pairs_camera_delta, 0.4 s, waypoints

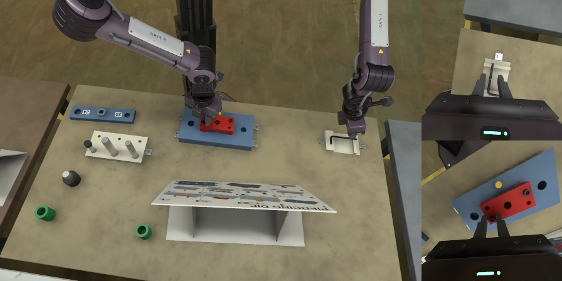R -23 -70 966, 0 47 88, 87 43 -23, 20. L 478 -32 954, 34 45 82, -6 89 -46, 26. Base. Camera 902, -1 -47 -89

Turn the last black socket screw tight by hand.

R: position x=+0 y=+0 z=+0 rotation rx=+0.0 ry=+0.2 rz=+0.5 grip=-20 | L: position x=+0 y=+0 z=+0 rotation rx=+0.0 ry=+0.1 rz=+0.0 | base forward=+0 left=+0 turn_left=+0.0
